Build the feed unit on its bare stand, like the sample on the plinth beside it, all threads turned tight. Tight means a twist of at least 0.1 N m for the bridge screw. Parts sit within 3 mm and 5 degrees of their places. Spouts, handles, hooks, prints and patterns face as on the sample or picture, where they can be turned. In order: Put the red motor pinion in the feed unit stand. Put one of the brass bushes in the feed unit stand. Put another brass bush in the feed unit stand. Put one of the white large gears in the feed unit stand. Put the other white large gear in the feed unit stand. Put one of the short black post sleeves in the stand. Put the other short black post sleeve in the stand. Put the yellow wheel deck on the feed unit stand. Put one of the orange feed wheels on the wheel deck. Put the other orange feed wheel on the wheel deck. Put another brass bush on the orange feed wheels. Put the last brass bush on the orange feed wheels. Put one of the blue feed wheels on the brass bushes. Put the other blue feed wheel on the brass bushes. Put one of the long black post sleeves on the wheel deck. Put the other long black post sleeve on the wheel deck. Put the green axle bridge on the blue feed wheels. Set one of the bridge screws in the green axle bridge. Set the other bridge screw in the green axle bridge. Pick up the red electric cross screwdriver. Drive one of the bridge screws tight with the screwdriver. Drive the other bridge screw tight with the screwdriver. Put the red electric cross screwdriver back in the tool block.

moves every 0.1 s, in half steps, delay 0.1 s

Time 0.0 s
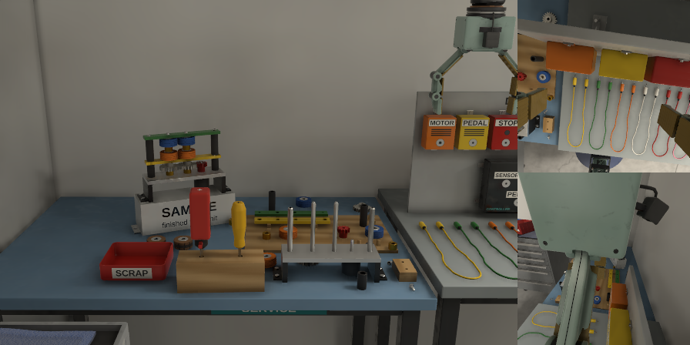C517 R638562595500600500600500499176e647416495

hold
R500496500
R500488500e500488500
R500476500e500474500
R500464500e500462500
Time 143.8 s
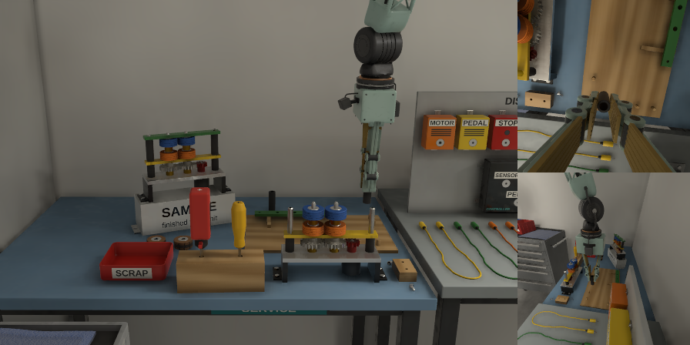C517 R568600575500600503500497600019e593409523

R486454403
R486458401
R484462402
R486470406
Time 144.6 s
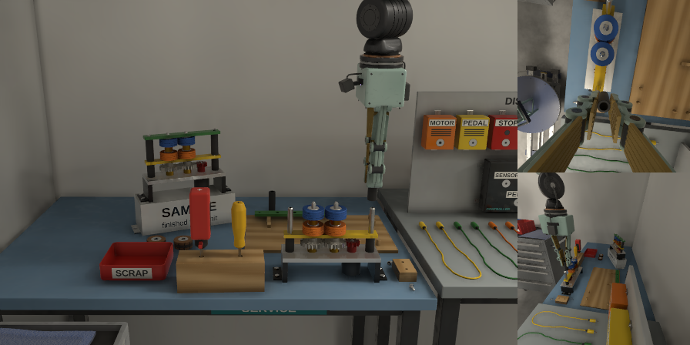C517 R563587538500600502500498600019e587392502

hold
hold
hold
R499508499
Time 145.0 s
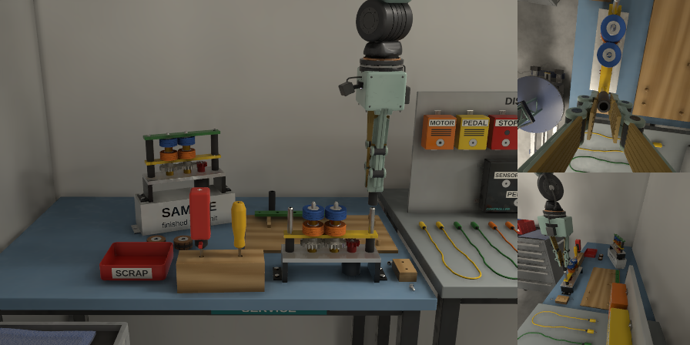C517 R563588538500600500500500600019e587393503

R499514499
R500520500
R500522500
R500540500
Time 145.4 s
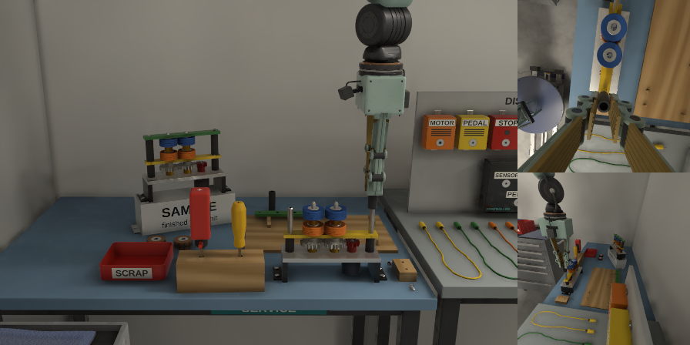C517 R563591538500600500500500600019e586396505

R500556500
R500556500
R500546500
R500532500
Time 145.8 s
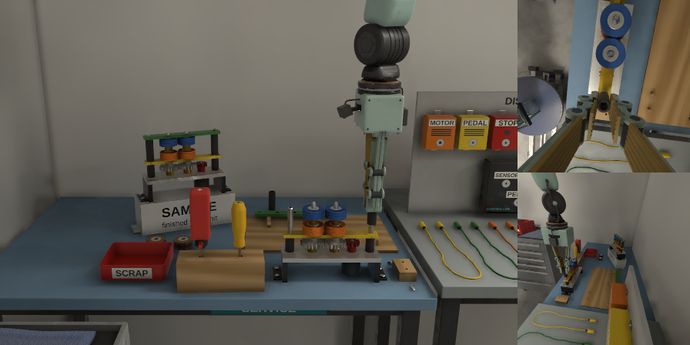C517 R563602537500600500500500600019e581405512

R500524500
R499510499
hold
hold
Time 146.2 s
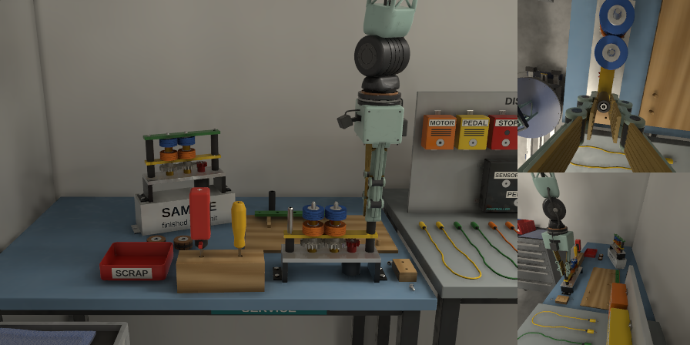C517 R563605538500600500500500600019e580406513

R500508500500500500514
hold
hold
hold
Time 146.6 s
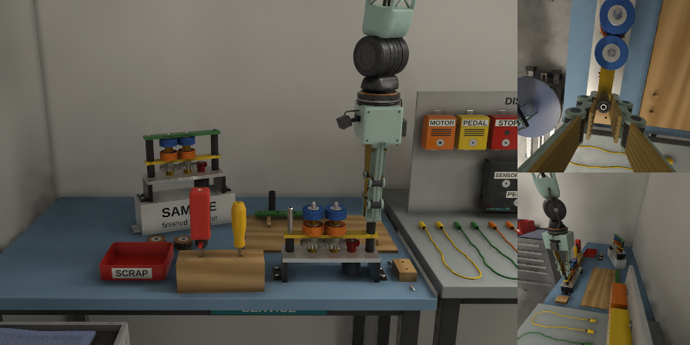C517 R563606538501600500500500600033e579407514

hold
hold
R500490500
R501472499
